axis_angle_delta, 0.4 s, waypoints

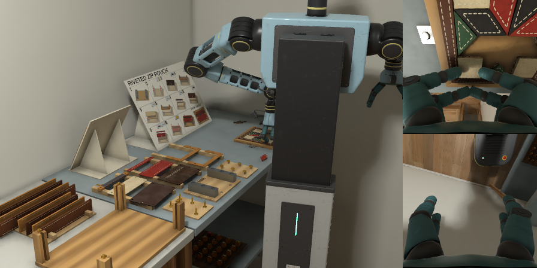R 304 -275 195, 0 0 -100, 0 100 0, 112, tips 19 -66 131, 19 66 131, -19 66 131, -19 -66 131. L 264 136 9, -3 -9 -100, 96 -26 0, 23, tips 19 20 108, 19 -20 109, -19 -6 108, -19 6 108. Base. Camera -1571 -73 739, 90 25 -35, 27 -96 0

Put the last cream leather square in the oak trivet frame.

right position: 0.0 0.0 0.0; thumb: 0.0 0.0 0.0; index: 0.0 0.0 0.0; middle: 0.0 0.0 0.0; ring: 0.0 0.0 0.0
left position: 0.0 0.0 0.2; gripper: 2.7; thumb: 0.0 0.3 0.0; index: 0.0 -0.3 0.0; middle: 0.0 -0.3 0.0; ring: 0.0 0.3 0.0
base: 0.0 0.0 0.0
